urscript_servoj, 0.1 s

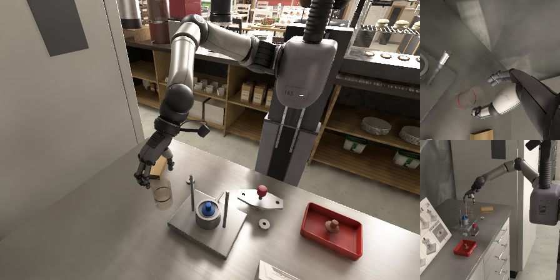R joints 123 42 40 88 81 44 -116, 616 -226 115, 0 0 -100, 98 -22 0, 65, tips 13 1 104, 20 78 105, 5 78 105, -8 34 55. Torso joints 781. Base. Camera 888 68 510, -71 -38 -59, -48 87 2
servoj([2.1396, 0.7253, 0.7064, 1.5337, 1.4070, 0.7673, -2.0210])
rq_move(51)
set_thumb([0.013, 0.001, 0.104])
set_index([0.020, 0.078, 0.105])
set_middle([0.005, 0.078, 0.105])
set_ring([-0.008, 0.034, 0.055])
set_torso([0.781])
set_base([0.000, 0.000, 0.0000])

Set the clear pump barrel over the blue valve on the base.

servoj([2.0859, 0.7116, 0.6892, 1.5229, 1.3525, 0.7196, -1.9634])
rq_move(50)
set_thumb([0.013, 0.001, 0.105])
set_index([0.020, 0.078, 0.106])
set_middle([0.005, 0.078, 0.106])
set_ring([-0.008, 0.034, 0.056])
set_base([0.000, 0.000, -0.0003])
